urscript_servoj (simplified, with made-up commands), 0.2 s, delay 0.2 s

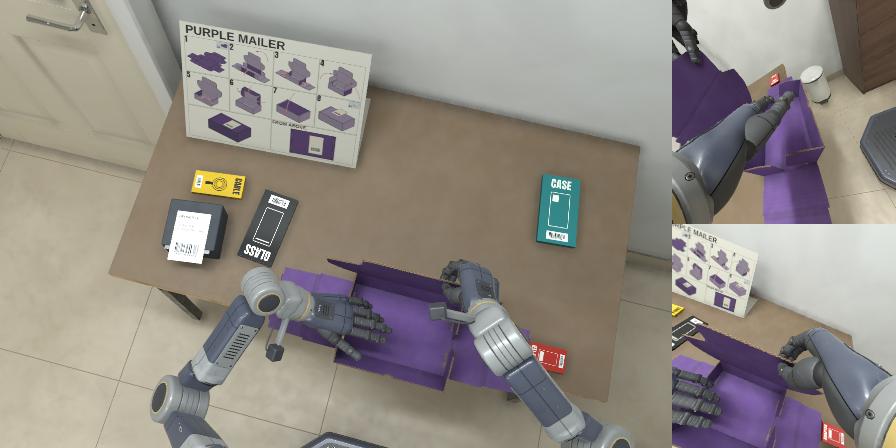R joints 30 78 -54 99 57 -92 61, 533 -64 1059, 1 34 -94, 100 -1 1, 0, tips 17 52 120, 23 65 124, 6 66 124, -10 43 56, -22 42 51. L joints 47 47 -56 99 83 -94 -41, 426 114 904, -7 -14 -99, -17 98 -12, 34, tips 67 -95 79, 27 -141 100, 5 -148 107, -17 -131 110, -40 -107 99. Torso joints 521. Base. Camera 212 52 2279, 30 9 -95, 26 -97 -1
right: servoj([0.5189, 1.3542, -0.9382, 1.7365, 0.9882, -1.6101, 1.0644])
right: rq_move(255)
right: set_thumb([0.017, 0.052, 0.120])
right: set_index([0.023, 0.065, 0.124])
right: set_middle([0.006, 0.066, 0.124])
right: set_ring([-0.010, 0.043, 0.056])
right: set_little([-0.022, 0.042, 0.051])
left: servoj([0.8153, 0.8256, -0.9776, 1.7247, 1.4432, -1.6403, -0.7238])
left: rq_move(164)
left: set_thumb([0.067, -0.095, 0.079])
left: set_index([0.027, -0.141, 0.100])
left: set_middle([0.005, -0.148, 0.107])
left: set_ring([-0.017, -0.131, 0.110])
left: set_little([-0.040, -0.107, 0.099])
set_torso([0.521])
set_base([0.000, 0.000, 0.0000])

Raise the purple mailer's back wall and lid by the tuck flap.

right: servoj([0.5163, 1.3504, -0.9433, 1.7315, 0.9897, -1.6117, 1.0652])
right: set_thumb([0.018, 0.067, 0.112])
right: set_index([0.022, 0.060, 0.122])
right: set_middle([0.005, 0.055, 0.120])
right: set_ring([-0.011, 0.043, 0.056])
left: servoj([0.8581, 0.7681, -0.9860, 1.7107, 1.4586, -1.6125, -0.8069])
left: rq_move(175)
left: set_thumb([0.056, -0.103, 0.075])
left: set_index([0.027, -0.144, 0.096])
left: set_middle([0.004, -0.153, 0.102])
left: set_ring([-0.018, -0.144, 0.098])
left: set_little([-0.040, -0.122, 0.086])
set_torso([0.520])
set_base([0.000, 0.000, 0.0002])
